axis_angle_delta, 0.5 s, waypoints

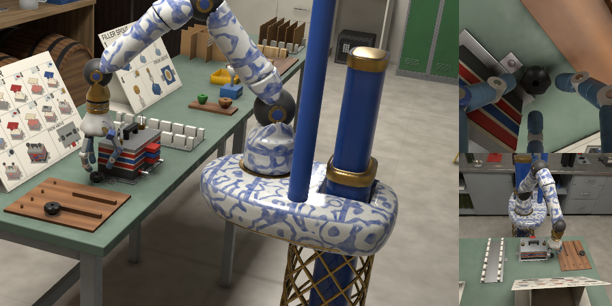R 487 179 905, 0 0 -100, 93 36 0, 46, tips 0 -31 147, 27 16 147, -27 15 146. Base. Camera -324 1637 1635, 27 -89 -38, -94 -32 8

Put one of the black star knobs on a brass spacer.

position: 0.0 0.0 -0.9; gripper: 4.7; thumb: 0.0 0.0 0.0; index: 0.0 0.0 0.1; middle: 0.0 0.0 0.0
base: 0.0 0.0 0.0
